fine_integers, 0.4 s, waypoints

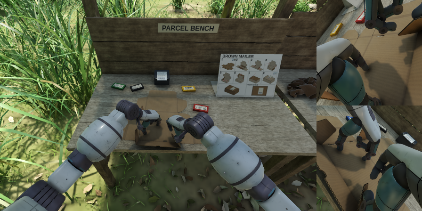R 577 -84 67, 5 3 -100, 89 45 5, 17, tips 25 32 133, 26 84 135, 9 54 93. L 652 40 22, 1 0 -100, -63 77 0, 50, tips 21 -10 153, 21 -105 154, 8 -54 93. Base. Head 0 46. Camera 109 0 766, 70 0 -71, 0 -100 0
57710,-8430,6698,16332,26572,795,1654,2508,3226,13310,2563,8403,13494,864,5437,9313,65158,3992,2222,-10536,29530,-44,4964,2132,-990,15274,2123,-10542,15415,803,-5445,9276,0,0,0,4,7993

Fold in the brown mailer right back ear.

60585,-12267,11153,15079,27315,892,1644,2453,3180,13370,2545,8322,13487,867,5431,9262,65143,4051,35,-10404,29576,-162,3458,2250,-1736,15340,2078,-10977,15423,801,-5447,9286,-6,-13,2,-21,7993
